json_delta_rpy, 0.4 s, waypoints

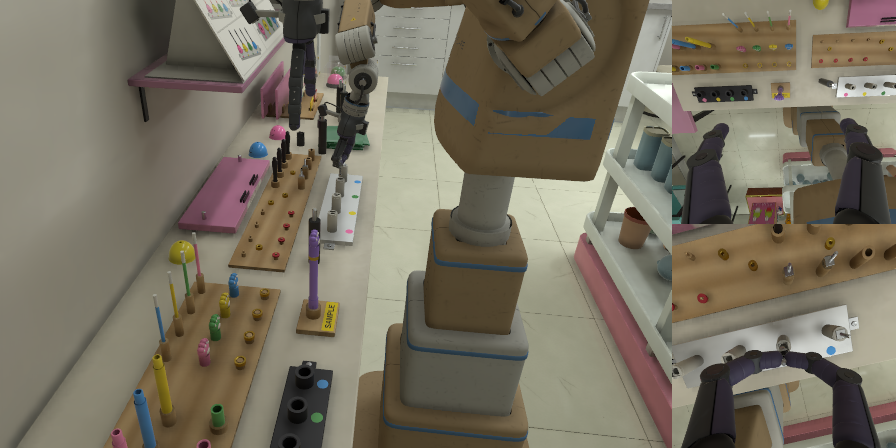R 323 -227 98, 20 -6 -98, -27 -96 0, 0, tips 0 -9 129, 0 8 130. L 341 225 409, 0 0 -100, 0 -100 0, 126, tips 0 75 146, 0 -74 147. Base. Camera 214 1003 677, 8 -85 -52, -99 -11 3

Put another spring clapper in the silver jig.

{"right": {"position": {"x": -0.4, "y": 0.1, "z": -16.8}, "rotation": {"roll": -1.8, "pitch": 0.5, "yaw": -4.5}, "thumb": {"thumb_x": 0.0, "thumb_y": 2.5, "thumb_z": -1.8}, "index": {"index_x": 0.0, "index_y": -5.6, "index_z": -2.8}}, "left": {"position": {"x": 0.2, "y": 0.5, "z": -0.2}}, "base": {"forward": 0.2, "left": 0.2, "turn_left": 0.0}}
